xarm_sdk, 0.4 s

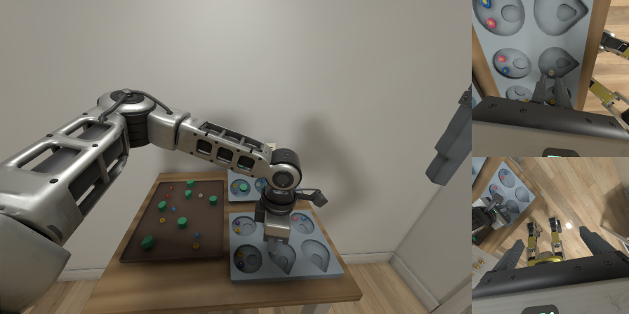R 344 -138 334, 0 0 -100, 0 -100 0, 110. L 401 82 47, 0 0 -100, -96 -27 0, 17. Base. Camera 121 40 431, 78 39 -49, 44 -90 0
right.set_servo_cartesian([343.7, -138.2, 333.6, -179.9, 0.0, 0.0])
right.set_gripper_position(850)
left.set_servo_cartesian([401.5, 82.2, 47.1, -179.8, -0.3, -74.2])
left.set_gripper_position(133)
base.move(0.0, 0.0, 0.0)

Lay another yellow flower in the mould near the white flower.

right.set_servo_cartesian([343.9, -138.0, 333.7, -180.0, -0.1, 0.0])
left.set_servo_cartesian([387.6, 168.9, 64.9, -179.8, 0.2, -68.1])
